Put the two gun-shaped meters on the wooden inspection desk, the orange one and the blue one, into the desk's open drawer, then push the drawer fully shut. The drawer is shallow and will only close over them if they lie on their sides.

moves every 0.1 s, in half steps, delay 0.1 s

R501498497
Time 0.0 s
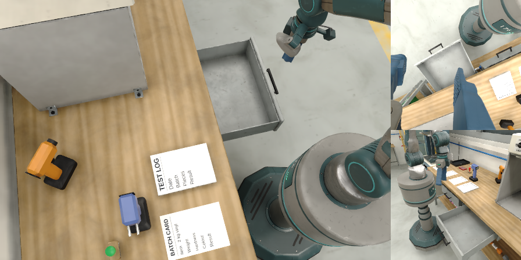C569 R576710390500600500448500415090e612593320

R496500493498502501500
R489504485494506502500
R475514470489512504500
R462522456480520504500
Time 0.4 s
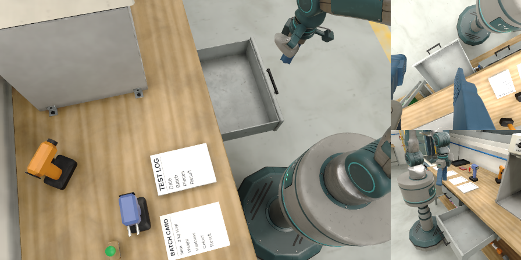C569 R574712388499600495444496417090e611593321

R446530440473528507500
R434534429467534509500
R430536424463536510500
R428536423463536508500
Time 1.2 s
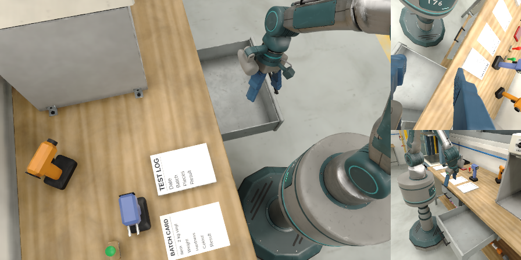C569 R545727359478586455416460464090e596600336

R423530427462538506500
R423530429461538505500
R424528431463538504500
R424526431463538502500
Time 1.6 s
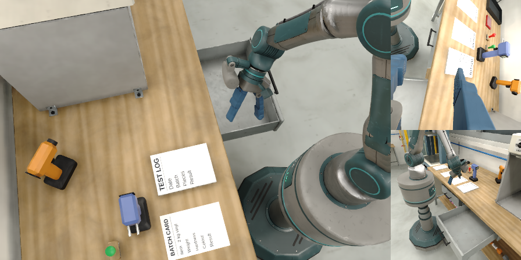C569 R529733345462572441411453500090e586607343

R424526431463538502500
R423526433463538502500
R423526435462540500500
R423526435462540500500
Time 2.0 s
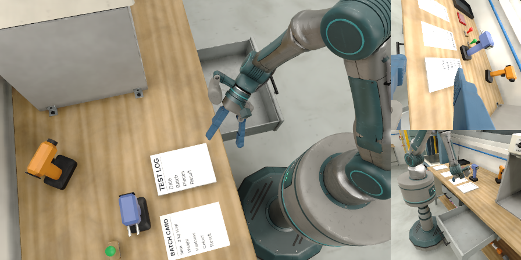C569 R511740329444553437417461540090e574615347

R423526435462538500500
R424528437464538499500
R424530437464540499500
R423530435464540499500
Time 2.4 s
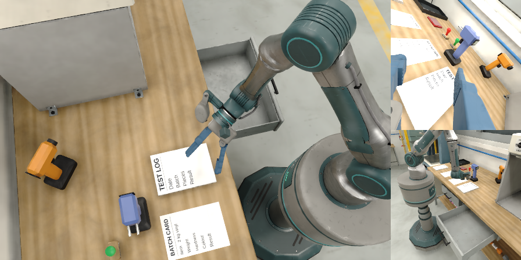C569 R497746318430540441430474566090e558627346

R421532436466538499500
R418534439468538498500
R420536443473534501500
R423538446477528501500
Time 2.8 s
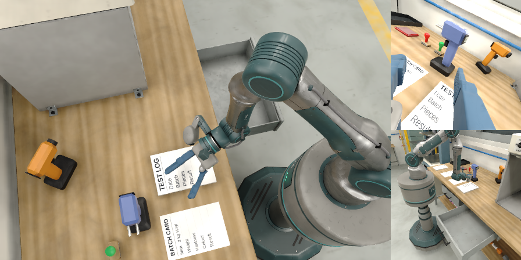C569 R480753305417529453449493586090e540640333

R432534455484520501500
R444528466490512501500
R461520477496506501500
R477512487498504501500
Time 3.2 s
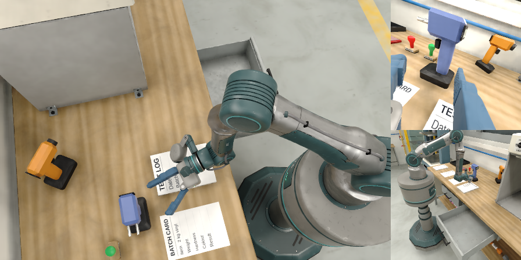C569 R467760297412525459458500591090e531650323

R489504493
hold
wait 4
R503494501
hold
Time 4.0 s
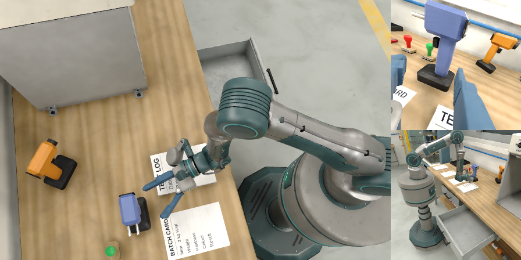C569 R466761296412524460459500591090e531650321

hold
R503496501500500500487
R494498496
R485502488
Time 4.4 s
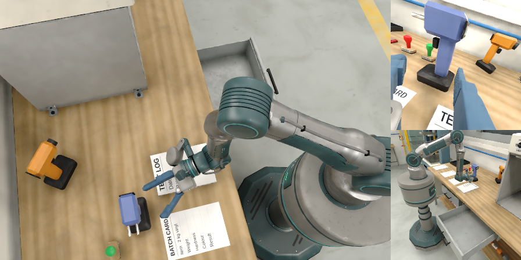C569 R465761296412524460459500591090e531650321

R471508478
R461512471500502500500
R458510468500504500500
R463508470
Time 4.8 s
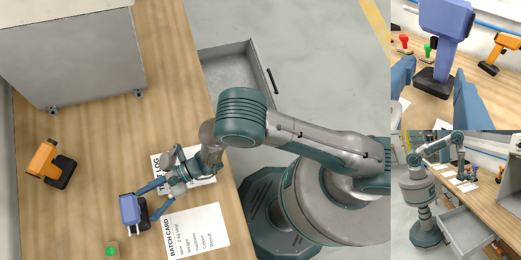C569 R457763291411524461460500591077e528653315

R471506476
R477506482
R485500488
R493498492
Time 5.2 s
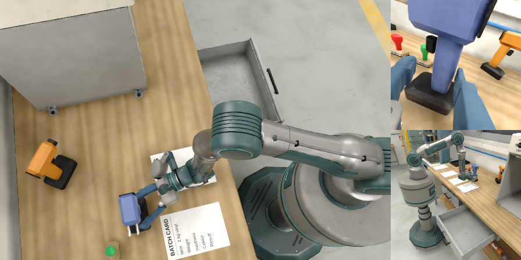C569 R452765286411524461460500592077e527656310

hold
R502498499
hold
hold
R503496501501500502460
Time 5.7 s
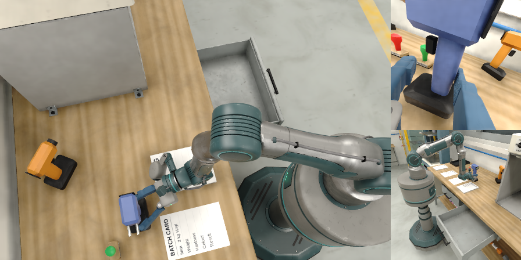C569 R451765286411524461460500592077e526656310

R503496501500500500460
R503498501500500500460
R503496501500500500460
R503498501500500500460
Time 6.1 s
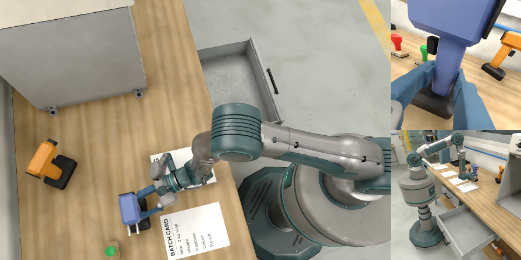C569 R451765286411524461460500592041e526656310

hold
hold
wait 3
R502486499
R503472501
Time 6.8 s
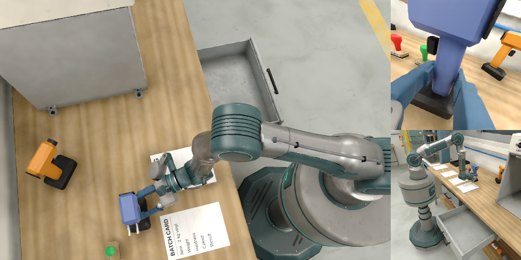C569 R451765286411525461460500592040e527655310

R506444506504498501500
R515422518511496501500
R530420540527490499500
R544436561541484497500
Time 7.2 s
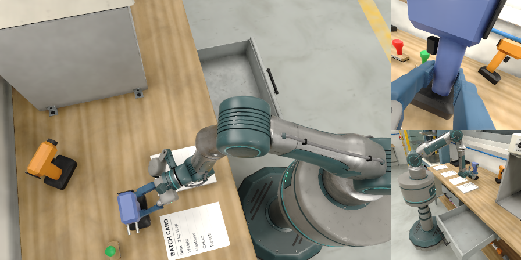C569 R453754288412527461458494591040e534641313

R550456574547480495500
R553470575549478494500
R553480575551476495500
R550484574553476495500
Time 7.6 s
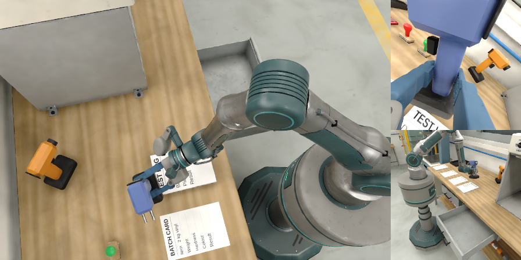C569 R463746303419543461445466576040e547626322

R551490576552476493500
R549494576552478493500
R550498580551476494500
R550502580551476494500
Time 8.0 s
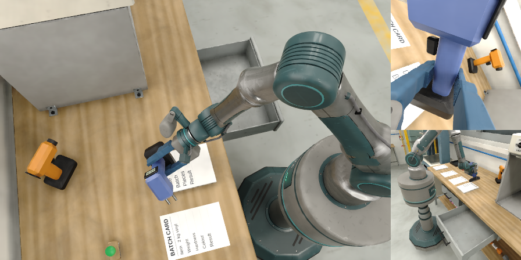C569 R473744319427560467432444548040e557617327

R551506582551474494500
R553510581550474492500
R555512583550472492500
R556512585548470492500
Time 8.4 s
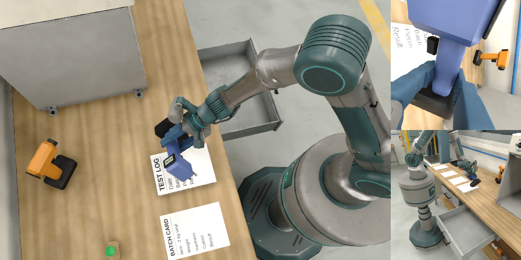C569 R483746336436573478424436512040e565613331

R558514586546470491500
R561514587543468490500
R562512589543466490500
R562512591541466490500
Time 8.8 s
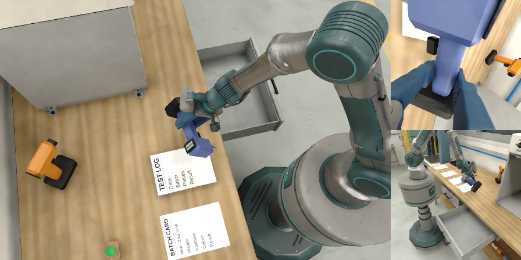C569 R495749354444582489422443474040e570612337

R564512590541464490500
R564514590539462491500
R563512588537462490500
R563514588536462488500
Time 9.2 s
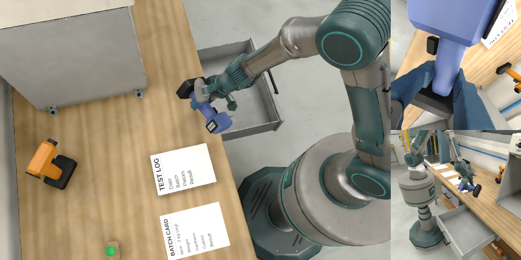C569 R508752373450586499432459440040e575612344

R565510588536460488500
R569508587534458489500
R575502585532458489500
R578498581532460489500
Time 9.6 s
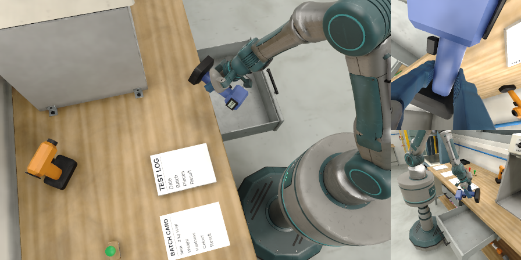C569 R522754391455589506452482414040e582614352

R580494576533460487500
R580496574533458485500
R574508576530458483500
R563526582528460484500
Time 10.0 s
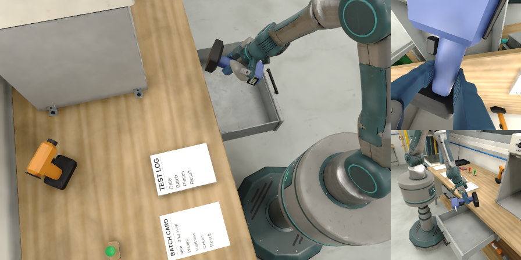C569 R540754410460591514484508402040e590614358

R541556583523464486500
R516582579515470489500
R498604568509476490500
R487612557506480494500
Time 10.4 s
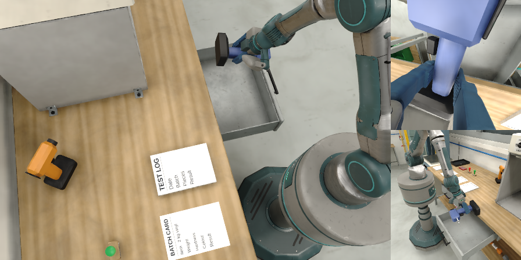C569 R545768425464592515506519402040e588629373

R480618542505484496500
R479622530503488497500
R479624520501490497500
R481626513502492499500
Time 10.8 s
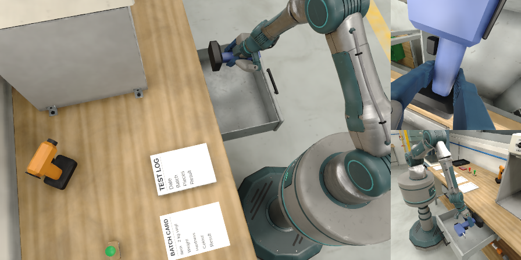C569 R541793434466593513518520404040e582652386

R485622507502494499500
R490614501
R493586498
R497558497
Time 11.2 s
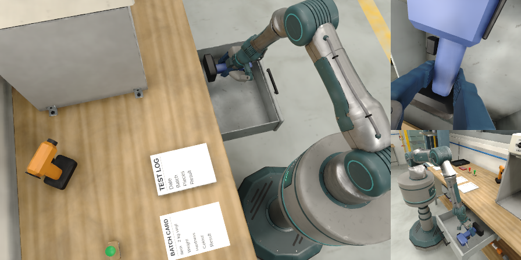C569 R539821435466593511523519405040e579674391

R499530496
R501516496500500500500
R499504498
hold
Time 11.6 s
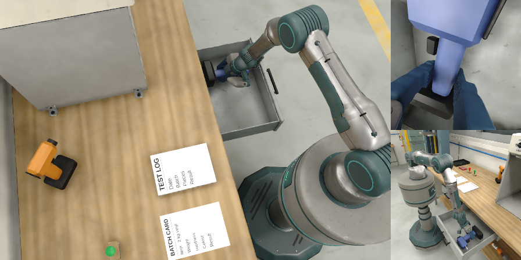C569 R538826436466593511522519404040e578679392

hold
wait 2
R501496496
R500496494
R500496494
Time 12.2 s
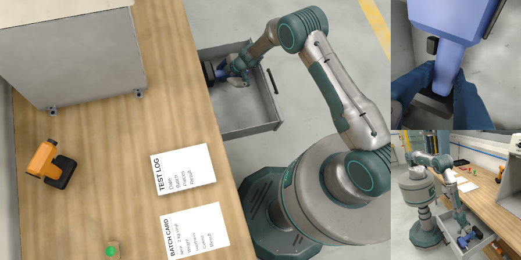C569 R538826435466593511522519404040e578679392

hold
hold
R501498497
R501502497
R501506497
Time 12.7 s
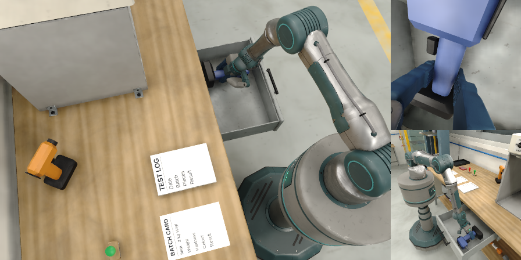C569 R538827435466593511522519404040e578679392

R501508497
R501506497
R501506497
R501506497
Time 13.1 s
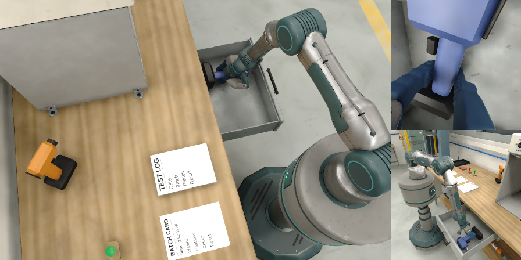C569 R538829435466593511522519404040e578681392

R501508497
R501508497
R501496497
hold
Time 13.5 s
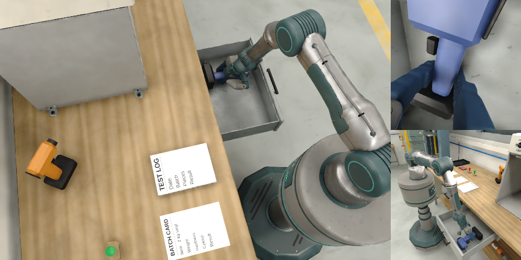C569 R538829435466593511522519404040e578682392

hold
hold
hold
hold
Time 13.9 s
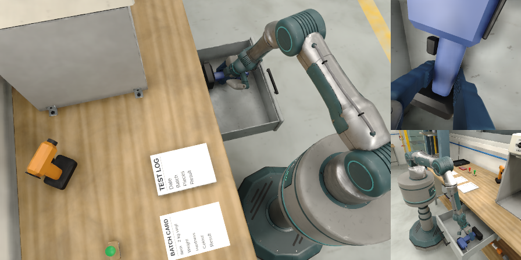C569 R538829435466593511522519404040e578682392

hold
hold
hold
hold
R501496497500500500520
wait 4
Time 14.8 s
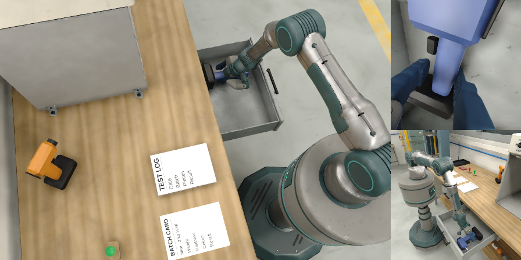C569 R538829435466593511522519404060e578682392

hold
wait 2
R501496496
R504490494
R508480491
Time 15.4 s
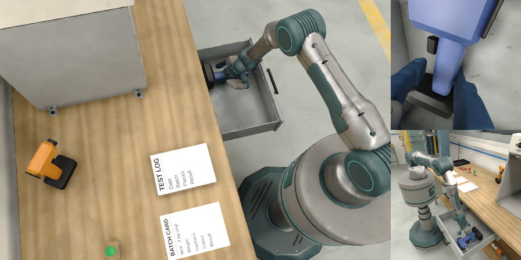C569 R538829435466593511522519404060e578681392

R517456488503500501500
R522428484
R523398480497502499500
R516380472495504497500
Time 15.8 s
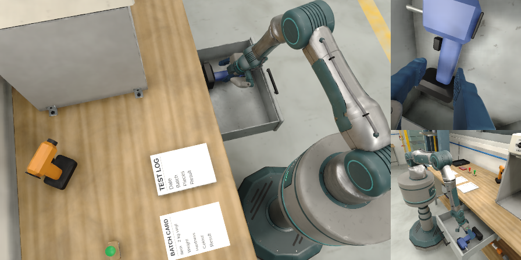C569 R543812432466593511521519404060e581667391

R502374461494506494500
R485378450491508492500
R466388444491508492500
R452400438493510492500
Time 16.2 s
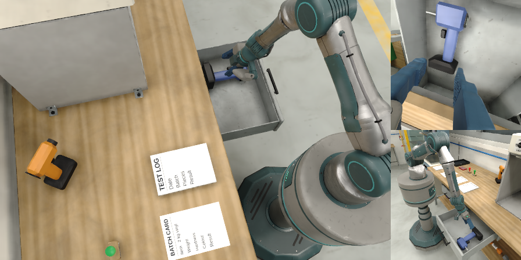C569 R538788422471595509516514402060e580644380

R437412432496510493500
R428422429496510493500
R421432427498510494500
R416440427500512494500
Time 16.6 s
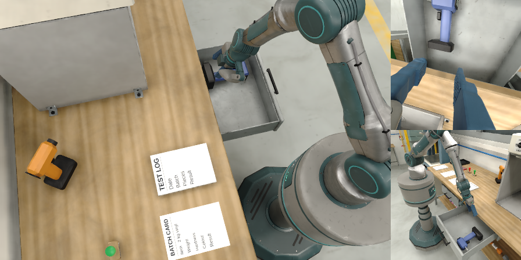C569 R523773408476597510509512401060e572630365

R413448424501512496500
R411454424501512497500
R409460423504512501500
R408466421505512503500
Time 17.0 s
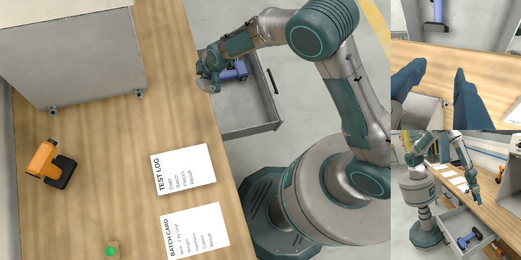C569 R507765395479597513502514401060e563625350

R409470417506512504500
R409472417508512506500
R410474414509512508500
R410476414508512510500
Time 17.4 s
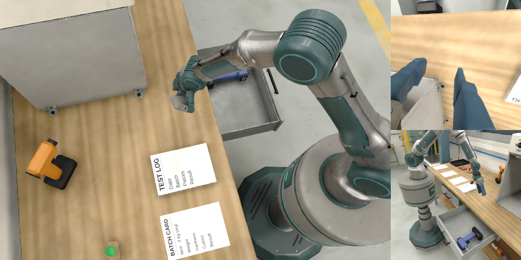C569 R487760377477595521493520402060e555623336

R412478414507510515500
R412480414508510516500
R413480411506508519500
R413482411505508521500
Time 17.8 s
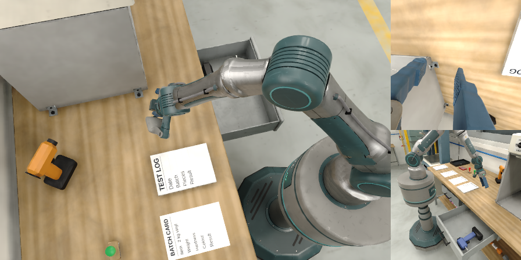C569 R468756359469591528484524404060e549625323

R415482410504506524500
R413482411504506524500
R415484410503504527500
R415486410501502527500
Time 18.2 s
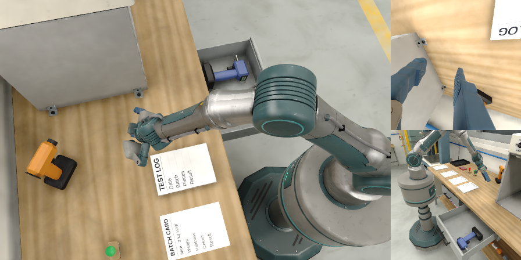C569 R450753341456584533476524406060e543628311

R413484411498502530500
R413486411496500533500
R411488410496500533500
R411490410495498535500
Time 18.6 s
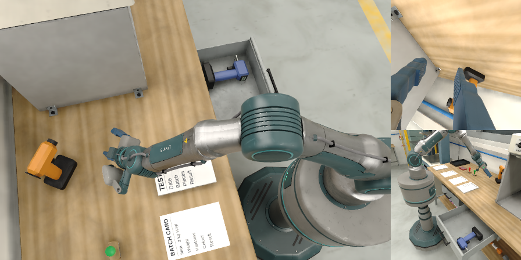C569 R431751322440573532471517406060e537635301

R407492413496496537500
R409496417494496540500
R410504427494496538500
R415512442494494534500
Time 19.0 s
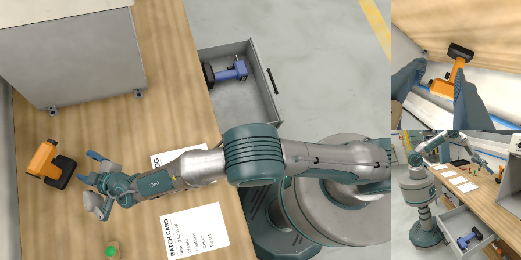C569 R411751304422556528470506405060e530647292

R428520467496496525500
R443524487497498516500
R465520501
R481512506
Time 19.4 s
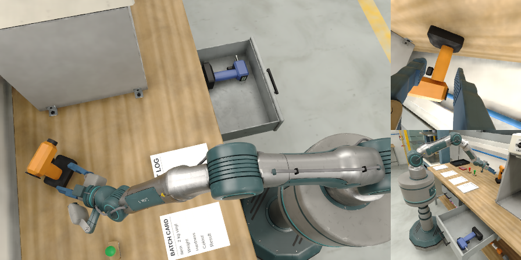C569 R399756299416548526471501404060e525662290

hold
hold
hold
hold
